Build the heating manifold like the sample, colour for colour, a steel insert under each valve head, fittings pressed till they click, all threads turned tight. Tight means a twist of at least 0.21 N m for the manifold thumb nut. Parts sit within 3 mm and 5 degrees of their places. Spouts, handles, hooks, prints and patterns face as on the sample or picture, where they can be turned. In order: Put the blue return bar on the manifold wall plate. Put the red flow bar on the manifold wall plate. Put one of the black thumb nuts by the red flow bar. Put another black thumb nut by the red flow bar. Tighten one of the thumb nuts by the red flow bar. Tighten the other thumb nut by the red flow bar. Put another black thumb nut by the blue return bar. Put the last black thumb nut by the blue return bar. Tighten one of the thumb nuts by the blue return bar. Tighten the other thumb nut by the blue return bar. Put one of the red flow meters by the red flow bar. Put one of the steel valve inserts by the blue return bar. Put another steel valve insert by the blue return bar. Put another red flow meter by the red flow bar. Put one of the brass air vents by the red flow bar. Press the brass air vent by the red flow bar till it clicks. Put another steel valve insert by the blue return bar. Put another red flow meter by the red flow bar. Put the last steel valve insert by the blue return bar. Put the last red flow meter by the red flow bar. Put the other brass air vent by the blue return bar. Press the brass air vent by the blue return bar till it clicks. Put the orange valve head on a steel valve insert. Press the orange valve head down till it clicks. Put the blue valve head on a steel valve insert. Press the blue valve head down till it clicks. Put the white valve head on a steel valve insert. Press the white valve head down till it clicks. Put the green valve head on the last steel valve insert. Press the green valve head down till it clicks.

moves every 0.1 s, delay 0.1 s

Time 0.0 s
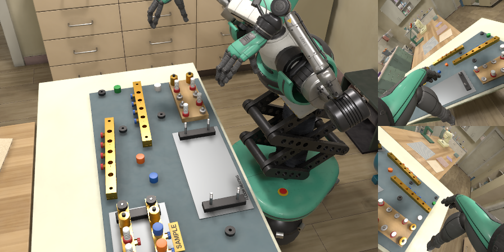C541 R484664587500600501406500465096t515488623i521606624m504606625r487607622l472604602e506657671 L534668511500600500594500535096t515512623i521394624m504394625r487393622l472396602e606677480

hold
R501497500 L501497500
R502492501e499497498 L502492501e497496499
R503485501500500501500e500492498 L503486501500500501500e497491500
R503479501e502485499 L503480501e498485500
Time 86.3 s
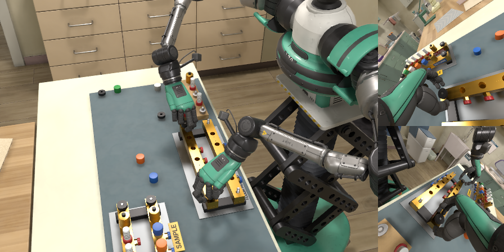C541 R497714512500600500554500416036t514521625i524572625m506572626r490540566l479539559e507639607 L514715440500600501582500557036t515479624i523428626m506428625r490460566l478461560e601651397

R499499499500437499500t501506500i500495500m500494500e482507447 L500500500500436499500t500495500i500505500m500504500e444523523
R499500499500443500500i500495500m500494500 L500500500499443499500i500505500
R500499499500465500500t500505500i500495500m500494500 L500499501499465498500t500496500i500506500m500504500
R501500500t500505500i500495500m500494500 Lt500496500i500506500m500504500
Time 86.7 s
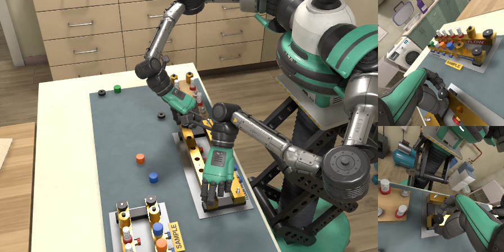C541 R496714512501600499598499482024t515527625i524566625m506566626r490540566l479539559e500643587 L513715440500600500513500599026t515474624i523434626m506432625r490460566l479461560e579661406

R500499501501498501500t499500500i500495500m500494500 Lt500501500i500506500m500504500
Rt500503499i500499500m500498499 Lt500502500i500501500m500504501
Rt500509498i499497499m500496498r500500499l500500499 L501500500500501500500m500504500
R499501501500518500500t501516496i499495498m500494497r500500497l500500497e503497515 L500501500500518500500t500497500i500504499m500500499
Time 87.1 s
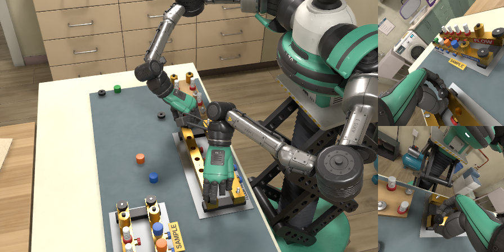C541 R496714512500600500599500484022t515527625i524564626m506563626r490540566l479539559e500643586 L514715439500600500512500599024t515475624i524436626m506436626r490460566l479461560e578661407

R500500501500542501500t501518495i499493498m500492497 L500501501500542500500t501491498i499507498m500502498r500500498l500500499
R500500501500558501500i499493498m500492496r500500497e514494549 L501500501500558501500t501485497i499509498m500504498r500500497l500500497
R501500501500563501500t502515495m500491496r500500497l501501498 L502499501500563501500t501485496i499508498m500507498l501500497
R501500501500558501500l501501498 L501499500500559501500t500486496i499508497r500500497
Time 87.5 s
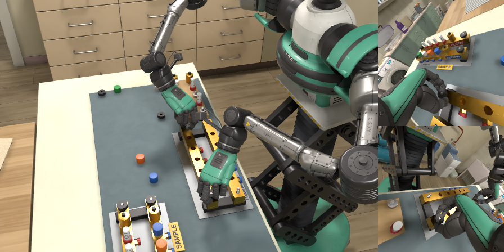C541 R496714512500600501567501425020t515529624i524564625m506564626r490540562l479539556e505641602 L514715440501600500572500569019t516471624i524438626m506436625r490460564l479461557e594654399

R501500500500551501500i499492498r500500497l501501498e515483531 L501499500500551501500t499487496i498509497m500508497r500500497l501499497
R500500500500545501500r500500497l500500498 L500499500501545501500
R500500500500540500500e507476511 L500499500501540500500r500500497l500500498e523483496
R500500501499536500500r500501497l500500498 L501499499501536500500r500499497l500500498
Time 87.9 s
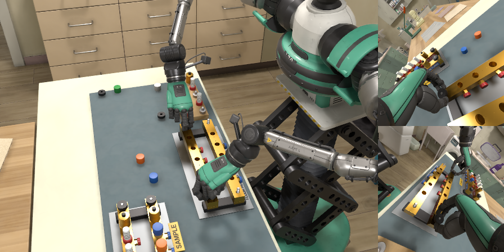C541 R496714512500600501508501400020t515529624i524564625m506564625r490540559l479540553e509634611 L514715440501600500599499511019t516472624i524439625m506436625r490460561l479460555e607648396

R501500501500533501500 L500499499501533500500
R501500500500532501500 L500499499501532501500
R501500500500534501500t502515496r500501499l500501499 L500499499500534501500r500499498l500499498
R500499500500538500500e498512498 L500499499500537500500
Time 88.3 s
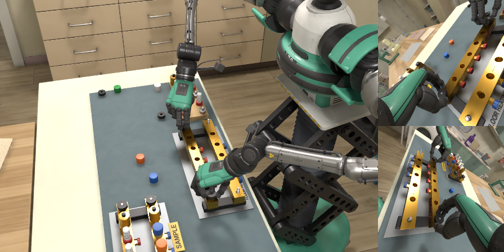C541 R497714512500600500464500407020t515529624i524563625m506564625r490541557l479541552e511633613 L514716440500600500594500466019t516472624i524439626m506436625r490459558l479460553e610645396

R500499500500540501500 L500499499500539500500
R500499499500543501500t503515496r499501499l500501499 L500499499501542500500t498486496r500499499l500499499
R500499499500547501500 L500499499501547500500e474503502
R500499499500551501500 L499499500501551500500
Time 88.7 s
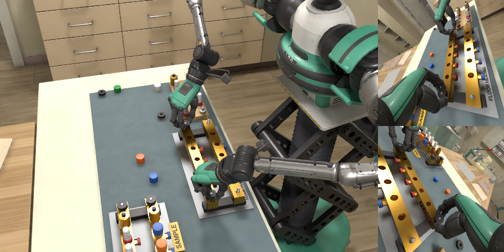C541 R497714512500600500418500442020t515529624i524563625m506564625r490542556l478542551e507638608 L514716440501600499560499420019t516472624i524439626m506436625r490458557l478459551e604646396

R500499499500556501500e480513450 L499499500501557500500r499499499
R500499498501561500500 L499499500501561500500
R500499498501563500500e486520441 L499499500501564500500
R500500499501564500500t502512497i499495498m500494498r500501500e491511442 L498499501501565500500t498490497i499506498m500505498e445505521
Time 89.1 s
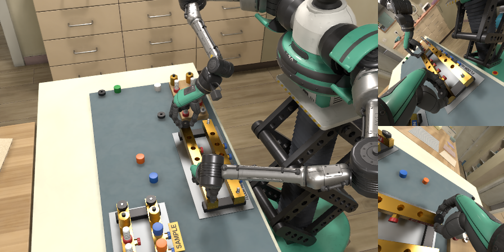C541 R497714512500600499402501519020t515528624i524563625m506563625r490542556l478542551e500645587 L514716439500600499482499402019t516472624i524439625m506436625r490457556l478458551e586650400

R500499499501564500500t501504499i500499499m500498499r500501500e495506448 L498499501500565500500t499496499i500502499m500502499
R501499499501556500500t501500500i500501500m500501500r500499500 L498498501500557500500t500501500i500499500m500499500
R501500499501515500500t501499500i500502501m500501500r500499500 L498498501500516499500i500499500m500498500
R501500500501470499500t501497500i500503500m500501499e499487514 L499499501500470499500t499502500i499499500m500498500e519500490
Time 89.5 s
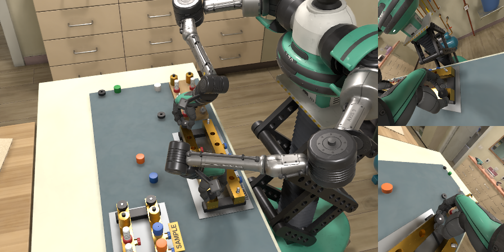C541 R496714511500600499433500575022t515528624i524564625m507566626r490542556l478542551e499648573 L514716439500600500426500433022t517473624i525436626m506435625r490457556l478458551e571650407

R501499501501443499500t500497500i500503500m500501499 L501499501500442499500t499503500i499499500m500498500
R502499501501437500500t500494500i500506500m500506500r500500501l500499501e503474544 L501498500500436499500t499506500i499494499m500495500r500501502l500501501
R502500501500436500500t499494500i500506500m500506500r500498503l501497503 L500499500500435500500i499491499m500495500
R501500501500437499500t500497500r500499506l500499504e514480557 L500500500500436500500t499503500i500493499r500502506l501502505e554490484
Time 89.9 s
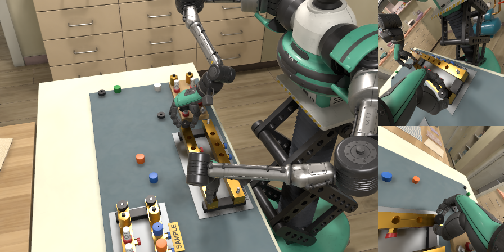C541 R497714511500600500400500502033t515522624i524570626m507571626r490541557l478541552e500639589 L514716439500600499500499400032t516478624i524431625m506430625r490458557l478459552e589649399

R500500502500441499500t500499500r500499504l501498504 L500500501500441500500i500497500m500498500r500501504l501501504
R500499502500446499500r500500503l501499506e519485545 L500499501501446500500l501502504
R500500501499451499500r500500502l501499504 L501499500500451500500r500500502l501500504
R500500500499455499500r500500502 L501500500500455500500
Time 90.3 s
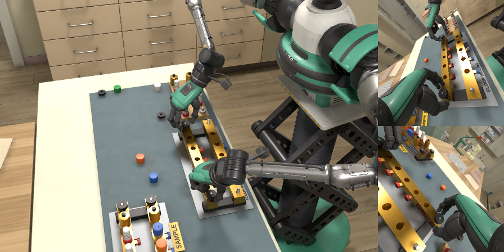C541 R497714512500600501427501432036t515521624i524572625m507572625r490540562l479539558e507633607 L514716439501600499570499428036t515479624i524428625m506428625r490459562l479461557e605646396

R500500500500458499500r500500502l500500501e508482511 L500499500500458501500r500500502
R500499501500462499500r500500502l500500501 L500500501500462501500r500500502l500500502
R499499500499468499500r500500502l500500501 L500500500500468500500r500500502
R498499500499474499500r500500502 L499499500500472500500r500500502
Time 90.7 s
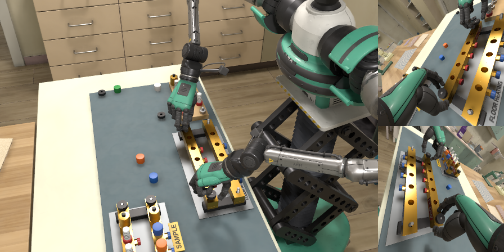C541 R498714512500600500472500404036t515521624i524572625m507572625r490540565l479539559e509625609 L514715440500600500596500473036t515479624i524428625m506428625r490459564l479461560e610646396

R498499500500476500500e497488489 L499500499500474500500
R499499500500476500500e498507499 L499500500500475500500e496507501
R500499500500474499500e499528508 L500499500500474500500
R501503501500467499500e497543506 L501502501500467499500
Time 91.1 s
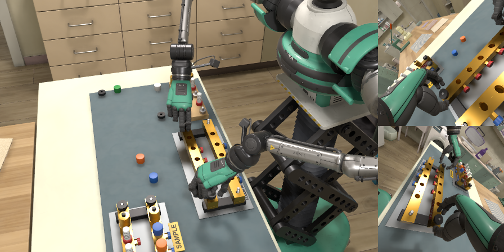C541 R497714512500600501505501400036t515521624i524572625m507572625r490540566l479539559e508626608 L514716440501600500600499508036t515479624i524428625m506428625r490459566l479461560e608648396

R499499500499461499500e496543500 L499498500500461500500
R500499501499456499500 L499500500500456500500
R500499501500448499500 L500501500500448499500
R500499499500441500500t500503500i499497500m500497500 L500500500500441499500t500497500i500503500m500502500e446522517
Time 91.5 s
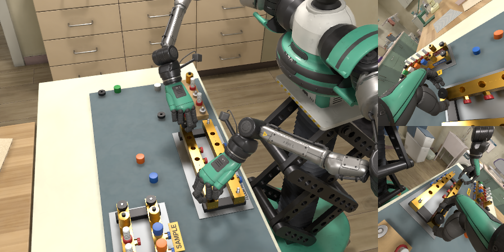C541 R497714512500600500560501420036t515521624i524572625m507572625r490540566l479539559e505640604 L514715440500600501577500564036t515479624i524428625m506428625r490459566l479461560e597654398

R499500499499437499500t500505500i499495500m500495500 L500500500500437499500t500496500i500504500m500504500
R499500499499442499500i500495500m500495500e486504449 L499499500499441499500t500496500i500504500
R499500500500463499500t500504500i500495500m500495500 L501500501499462498500t500496500i500504500m500504500
R500499500501485501500t500504500i500495500m500495500 Lt500497500i500504500m500504500
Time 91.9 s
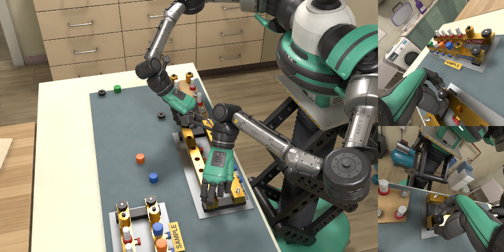C541 R497714512501600499598499478027t515526624i524567625m507568625r490540566l479539559e501642590 L513715440499600500517500599028t515475624i524432625m506432625r490459566l479461560e582661405

Rt500504500i500495500m500495500 Lt500497500i500504500m500504500
Rt500504500i500500499m500501500 Lt500502500i500504500m500504500
Rt500505499i500499499m500498499 Li500504500m500504500
R499501500500515500500t501511497i499497499m500495498r500500498l500501498 L499500500500515500500t500496500i500501500m500501500l500500499
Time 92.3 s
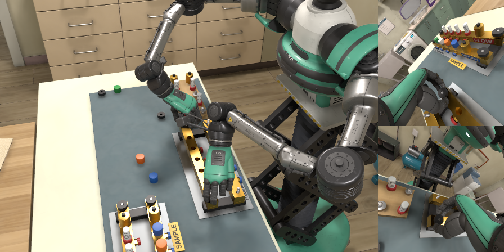C541 R496714512500600500599500484022t515528625i524564625m507566626r490540566l479539559e500642586 L514715439500600500511500599024t515475624i524436626m506436625r490459566l479461560e579663407

R500501501500539501500t501515495i499493498m499492497r500500497l501500497 L500500501500539500500t500489498i499503499m500503499r500500498l500500498
R500500501500557501500i499492498m499492497l501501497e514495549 L501500501500558501500t501484496i499506498m500505497r500500497l501500497e545476476
R500500501500563501500t501514496i499491498m499491497r500500497l501501497 L501499501500564501500t501485496m500506497
R500500500500559500500i499492498r500500497e518487543 L500499500500559501500t501485496i499509498m500508497r500500497l501499497
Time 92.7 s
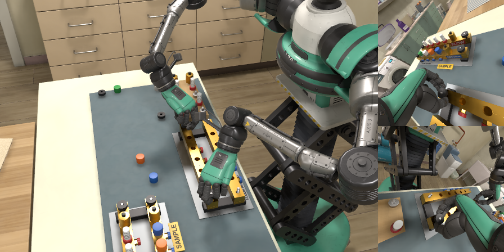C541 R496714512500600500576500435020t515530624i524563625m506565625r490540563l479540557e503641597 L514715440500600500562500578020t516471624i524436625m506436625r490459563l479461558e588658402

R500500500500550500500l500500498e515483531 L500499500500550501500t500486496i499509497r500500497
R500500501500544501500r500500497l500500498 L500499500501544501500l501500498
R500500501500540501500 L500499500501541500500r500499497l500500498
R500500501500538501500r500501497l500501498e507490511 L500499500501538500500
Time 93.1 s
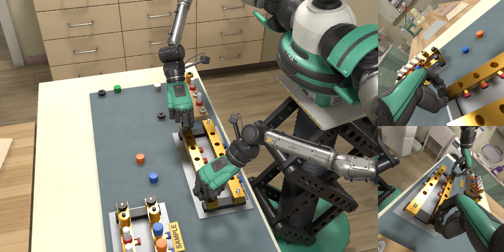C541 R497714512500600500510500401019t515529624i524563625m506564625r490540559l479540554e509634611 L514716440501600499599499513020t516472624i524437625m506437625r490459560l479460555e608648396

R500500501500535501500e506504511 L500499500501535500500r500499497l500500498e510490499
R500500501500535501500 L500499500501534501500
R500500501500537501500t503515496r500501499l500501498 L500499500500536501500r500499498l500499498
R500500501500540501500 L500499500500539501500
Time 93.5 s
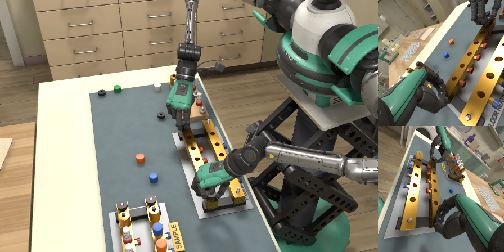C541 R497714512501600500469500405019t515529624i524563625m506565625r490541557l478541552e511635614 L514716440501600500596499471020t516472624i524437625m506437625r490459558l479460553e610646396

R499499500500541501500 L500499500500542500500
R499499500500544501500t502514496r499501499 L500499500501544500500
R500499500501547501500 L500499500501547500500
R500499499501550501500e481513460 L500499501500551501500e466507504
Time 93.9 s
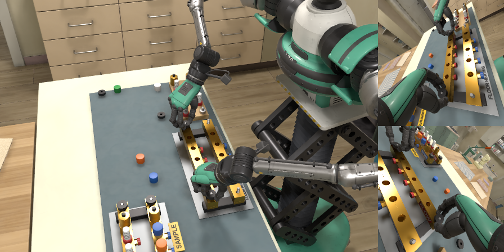C541 R497714512500600499422500438019t516529624i524563625m506564625r490542556l478542551e510641612 L514716439501600500564499423019t516472624i524437625m506437625r490458557l478459552e606646396

R500499499500555501500 L500499501500557501500
R500499499500560501500e482518443 L500499501500562500500
R500500499500563500500e487519441 L499499501500564500500
R501500499501564500500t501510497i499495499m500494498e489503440 L499499501500565500500t499489497i499505498m500505498r500499499l500499499
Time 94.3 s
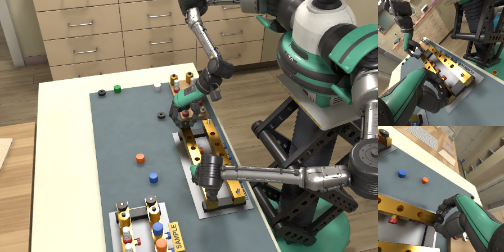C541 R497714512500600499402500521019t515529624i524562625m506564625r490542556l478542551e501650588 L514716439499600500480500402019t517472624i524437625m506438625r490458557l478459552e585651401

R501500499501564500500t501503500i500499500m500498500e492485441 L500499501500565500500t499497500i500502500m500501500r500500499l500499500
R501499499501553500500t501499500i500501500m500501500e494469451 L500499501499554499500t499501500i500499500m500499500r500501500l500500501
R500499499501516500500t501498500i500501500e497466477 L500499501499513499500t499501500i500499500m500498500r500500501l500501501
R500500500501477499500t501498500i500502500m500501500 L500499500499470499500t499502500i500499500m500497500
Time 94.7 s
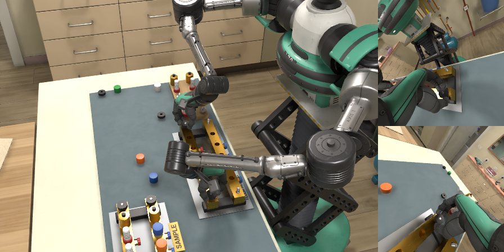C541 R497714511499600499437500577022t514528624i525564625m506566626r490542556l478542551e499644572 L514716440500600501424500436022t517473625i525435625m506437625r490458556l478459552e572651407

R501500501500456499500t500497500i500503500m500502500e500477521 L502499499499446499500t499502500i500498500m500497500e538498480
R502500501500452499500t500494500i500507500m500506500r500499502l500499501 L502500499500441499500t499505500i499494500m500493500r500501502l501500501
R501499501500451499500r500500504l500498504 L501499500500440499500r500502503l501501504
R500499501500451500500r500499503l501497504 L500499500500440499500t499503500m500495500r500503504
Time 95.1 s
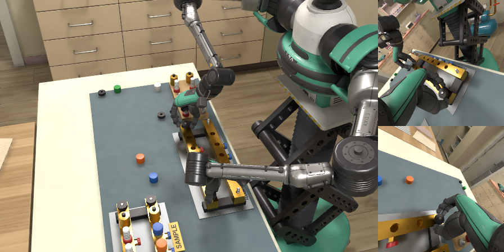C541 R497715511500600500405500530031t515524624i524569625m506570626r490542557l478541551e499635578 L514716439500600500484500401030t516477624i524431625m506431625r490458558l478459553e583651402

R500499501500451500500t500499500i499502500r500499506l501499505 L501500500500440499500r500501506l500501502e549489488
R501500501500453500500 L501500500500442500500l500500502
R501500501500458499500m501500499r500499505l500500502 L501500500500448501500
R500500501499463499500r500500502l500500502e515504539 L501500501500455500500r500500502
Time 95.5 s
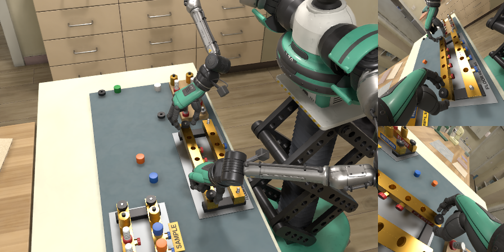C541 R497714512500600501409500458036t515521624i523572625m506572626r490540564l478540557e503629598 L514716439501600500567499426035t515479624i524428625m506428625r490460564l478460557e605646396

R499500501499466499500r500500502 L501500501500459500500l500500502
R499500501500467499500l501500502e513506530 L500500501500459500500
R499500501500467499500 L501501501500459500500r500500501
R499500501500467499500 L500500500500459500500l501501501
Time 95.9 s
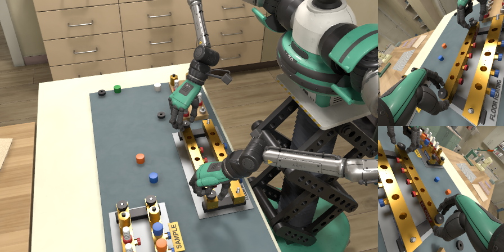C541 R497715512500600501439501421036t515521624i523572625m507572625r490540566l479539559e508631609 L514716440501600500596499474035t515479624i524429625m506428625r490460566l478460559e610646396

R499499500500467499500l500500501 L499499499499460500500
R500500500500467499500 L499499500500461500500
R500500500500469500500 L499499500500462500500
R499499500499472500500 L499499499499465500500
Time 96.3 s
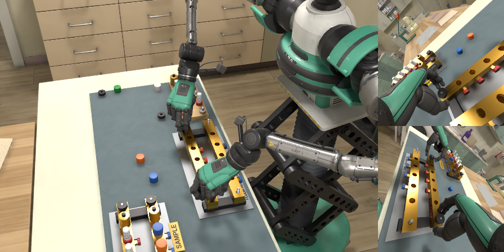C541 R497714512500600501479501402036t515521624i523572625m507572625r490540566l478539560e509623608 L514715440500600501596500527035t515479624i524428625m506428625r490460566l479461559e606649396

R499500500500474500500 L500501500499468500500
R500500500500475499500e499526507 L500500500500470500500e474509506
R501500501500472499500e499540511 L500500501500467499500
R500500502500464499500 L500500500500457499500
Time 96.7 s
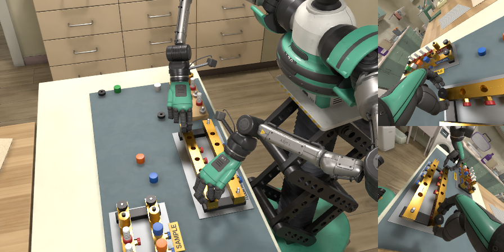C541 R497714512500600501514501401036t515521624i523572625m507572625r490540566l478539560e508630609 L514715439499600500575500566035t515479624i524428625m506428625r490460566l479461559e596653398

R500500501499455499500 L500501501500447498500
R499499499499451499500 L500501500500441498500e451521524
R499499499499451499500t500504500i500497500m500497500 L500501500500441498500t500496500i500504500m500503500e451504523
R499499499499452500500t500505500i500495500m500496500 L500500501500443498500t500494500i500505500m500504500e452479519
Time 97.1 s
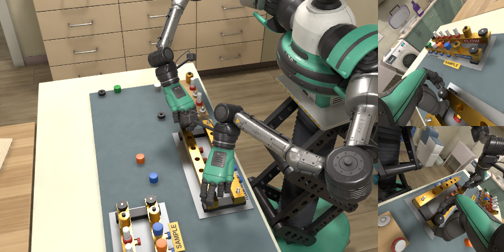C541 R496714512500600500564500423035t515522624i523572625m507572625r490540566l478539560e505637604 L514715440500600501518499598035t515479624i524429625m506428625r490460566l479461559e582660404

R500500500500457499500t500505500m500496500 L500499501499448499500i500505500m500504500e459468515
R500500500500472500500t500504500i500495500m500496500 L500498500499466499500t500495500i500505500m500504500
Rt500504500i500495500m500496500 Lt500495500i500505500m500504500e491491504
Rt500504500i500495500m500496500 Li500505500m500504500
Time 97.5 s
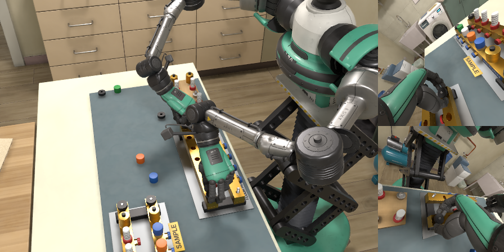C541 R496714512500600500593500463024t515528624i524566625m507566625r490540566l478539560e501640590 L513715439500600499460500592022t515472625i524435626m506433625r490460566l479461559e567652411

Rt500499500i500501500m500496500 Lt500499500i500501500m501500500
Rt500503499i500498499m500499500 Lt500493498i499503499m500502499r500500499
R500500501500510500500t501512497i499494498m499496498r500500499l501500499 L500500501500511500500t500485495i499507497m500506497r500500497l500499498e501489497
R500500501500527500500t502519494i499490497m499493497r500500497l501500497 L501500500500531500500t501477492i498512496m499511496l501500497e509480490
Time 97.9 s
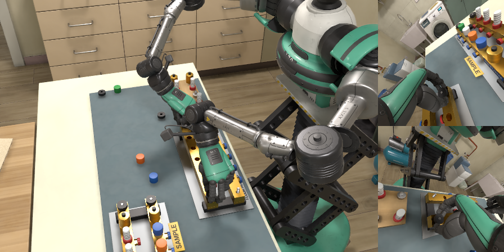C541 R496714512500600500591500460022t515528624i524565625m507565625r490540566l479539560e501639591 L513715439500600500465500594020t516470624i524436625m507434625r490460565l479461559e567650410

R501500501500540500500t502519494m499492496 L501499500500547500500t502475490i498514495m499512495r500500497
R501499500500545501500t503519494i499490497m500492497r500500497 L501499500500553500500t502475491m499512496r500500497l501500498
R502499500501546501500t504521493i498488496m500490496r500500497l501500498 L501499500500554500500r500500497l500500498
R501499500500547501500t504524492i498487496m500489496l501500498e514486528 L501499499500554501500r500500497l500500498
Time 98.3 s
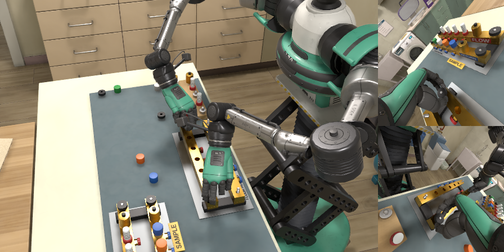C541 R496714512500600501554501416019t514530624i524564625m506564625r490540562l479539556e506638605 L513715440501600500532500595018t516469624i524437625m506435625r491460561l479461555e577643403

R501500500500544501500t505525491r500500497l500500498 L501499499500551501500t502475490r500500497l500500498
R501499500500539501500i498487496r500500497l500500498 L501499499500545501500
R501500500500535500500t505518494i498490497m499492497l500500498e507490511 L500499499500541501500m500511495r500499497l500499498
R501500500500534500500t506519493m499491496r500501497l500501498e507504512 L500499498501540501500
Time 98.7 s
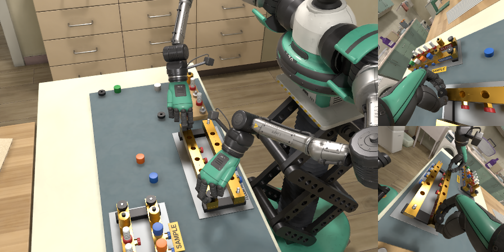C541 R497714512500600501502501400019t513530624i524564625m506564625r490540559l479540554e509632611 L514716440501600500583500556018t516469624i524437625m506436625r491460559l479461553e594641397

R501500500500534500500t506522493i498489497m499490496l500501498e506514511 L500499498501540501500
R500500500500535501500t507526491i498488496m500488495 L500499499500540501500t500475490r499499499l500499499
R499499500500535501500r500501499l500501499 L500499499500540500500
R498499500500535501500t509524491m499486494l500501499 L500499499500540500500e515492499
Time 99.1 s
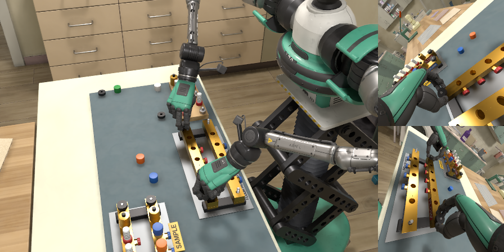C541 R498714512501600500457501410018t512531624i525562625m507566625r490541557l478541552e511637614 L514716440501600499600499504018t516469624i524437625m506435625r490459557l479459552e606640396

R498499500500535501500r500501499 L499499499501539501500t501475491i498513496r500498499l500499499
R498499500500534501500 L499499499501538501500
R498499500500533501500 L499499499501537501500
R498499500500533501500t511524491m499485494r499501499 L499499499500537500500
